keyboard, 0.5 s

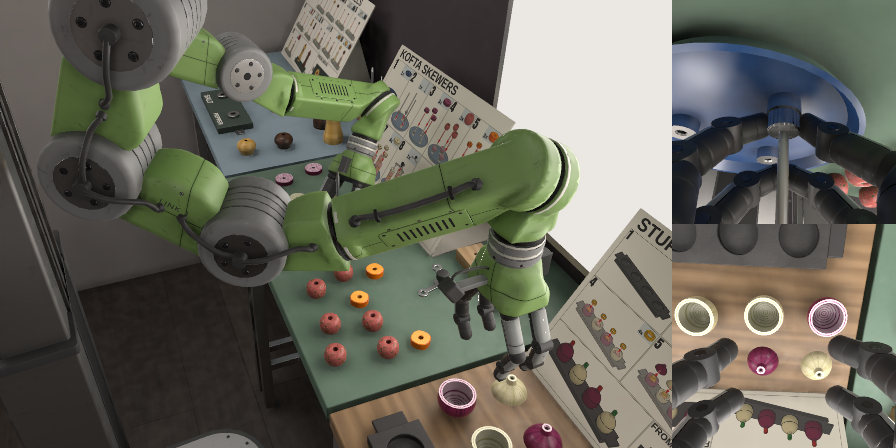R 194 592 544, 0 100 0, -42 0 91, 56, tips 18 -36 147, 18 36 147, -18 36 147, -18 -36 147. L -10 758 1028, -34 81 -48, 82 0 -57, 12, tips 19 14 145, 18 -15 146, -18 -5 145, -18 5 145. Base. Camera 795, 0 59 80, 100 1 0

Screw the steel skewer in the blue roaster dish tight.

L> a3 w2 e17 x12 thumb 0 1 1
